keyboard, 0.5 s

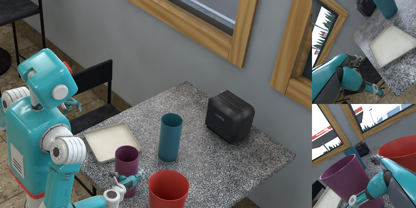R -13 1264 1194, -20 14 97, 98 0 20, 63, tips 10 -24 69, 14 87 70, 2 88 71, -8 88 68, -21 83 54. L -251 1243 1470, 0 100 0, -75 0 -67, 63, tips 10 8 81, 14 -69 82, 3 -70 83, -8 -70 80, -19 -69 68. Camera 1429, 5 62 78, 100 -7 0

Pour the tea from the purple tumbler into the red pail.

R> f43 L> f43
